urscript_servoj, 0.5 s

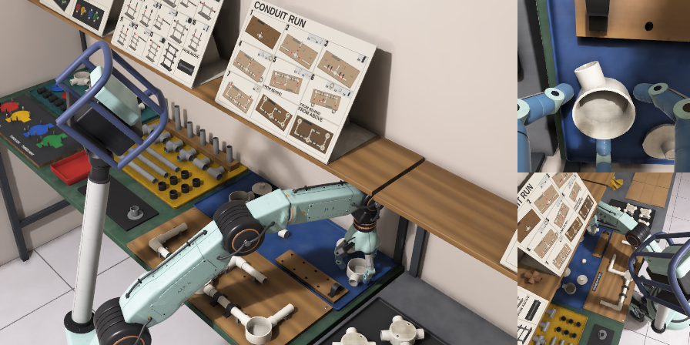R joints -1 34 49 0 83 -83, 637 16 29, 0 0 -100, 9 100 0, 74, tips 0 -45 146, 39 23 147, -39 22 147. Torso joints 17. Base. Camera -88 -1115 1294, 29 76 -58, 93 -36 0
servoj([-0.0258, 0.5867, 0.8548, -0.0034, 1.4534, -1.4562])
rq_move(123)
set_thumb([0.000, -0.045, 0.146])
set_index([0.039, 0.023, 0.147])
set_middle([-0.039, 0.022, 0.147])
set_torso([0.017])
set_base([0.000, 0.000, 0.0000])

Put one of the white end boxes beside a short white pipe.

servoj([-0.0255, 0.5863, 0.8554, -0.0022, 1.4528, -1.4566])
rq_move(178)
set_thumb([0.000, -0.004, 0.132])
set_index([-0.007, -0.004, 0.123])
set_middle([0.007, -0.004, 0.123])
set_base([0.000, 0.000, -0.0003])
